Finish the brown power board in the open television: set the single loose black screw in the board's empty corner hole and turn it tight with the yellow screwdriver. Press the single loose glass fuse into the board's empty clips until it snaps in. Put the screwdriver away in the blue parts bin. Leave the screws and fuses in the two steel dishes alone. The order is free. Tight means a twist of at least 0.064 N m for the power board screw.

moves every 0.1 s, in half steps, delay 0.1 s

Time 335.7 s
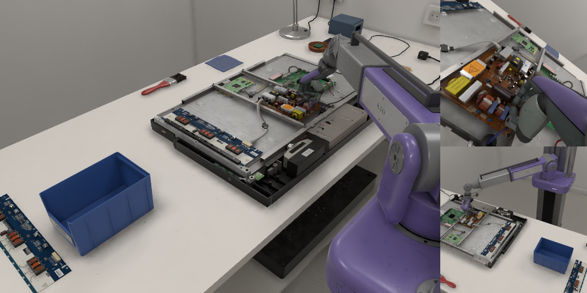C537 R576684560508597478431521569000t518538604i519559604m506537587r491531578l482532570e594626530

Rt500498500
hold
hold
R502500498t500498501
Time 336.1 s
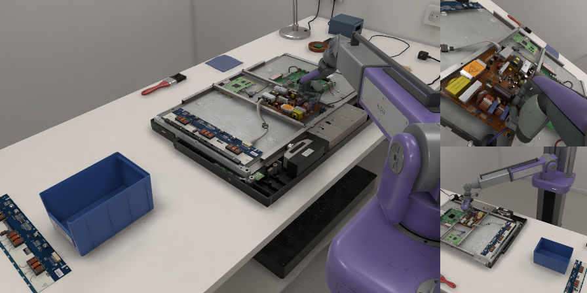C537 R576684560508597478431521569000t518538603i519559604m506537587r491531578l482532570e594626530

hold
R502502498502500502500t500497501
hold
R500502498t500497501
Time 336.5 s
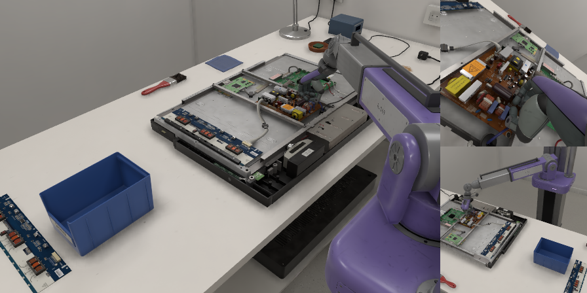C537 R576684560507597479430520569000t517537603i519558604m506537587r491531578l482532570e594626529

R500504498t500498502
Ri500500501
R500498498t500498501
hold
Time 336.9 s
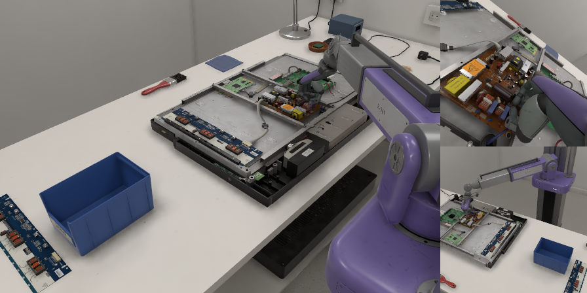C537 R576684560507597479430520569000t517537604i519558604m506537587r491531578l482532570e594626529

Rt500499500
Rt500499500i499501501
Rt500499499
R502500498t501499499
R502498498500502502500
R502498498501504504500t501500499i500502500
R502496498501506506500
